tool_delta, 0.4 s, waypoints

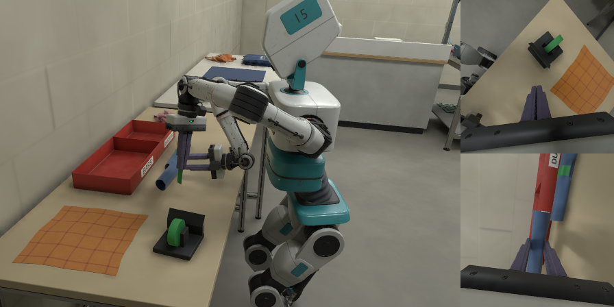R -157 691 1394, -98 14 15, 14 99 -2, 31. L -131 576 1141, -9 97 -21, -74 -21 -64, 2. Base. Camera 770, 2 42 91, 100 -5 0

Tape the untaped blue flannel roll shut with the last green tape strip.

R500500500500500500494 L434485491506493531502
